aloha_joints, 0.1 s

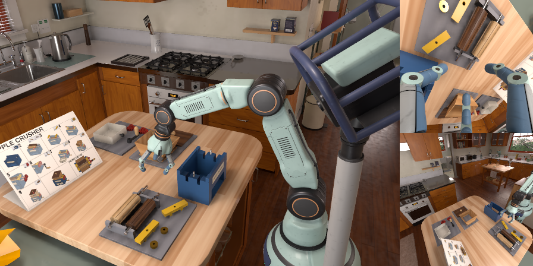R joints 11 14 96 1 48 4, 539 -104 1140, 28 -6 -96, 93 -25 28, 80, tips 0 -48 147, 41 24 147, -41 24 146. Torso joints 307. Base. Camera 194 823 1845, 15 -85 -50, -99 -17 -1
[0.192, 0.250, 1.668, 0.019, 0.839, 0.064, 0.56, 0.000, -0.048, 0.147, 0.041, 0.024, 0.147, -0.041, 0.024, 0.146, 0.307, 0.000, 0.000, 0.000]

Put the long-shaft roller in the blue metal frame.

[0.138, 0.443, 1.456, 0.017, 0.936, 0.122, 0.56, 0.000, -0.048, 0.147, 0.041, 0.024, 0.147, -0.042, 0.024, 0.147, 0.307, 0.000, 0.000, 0.000]
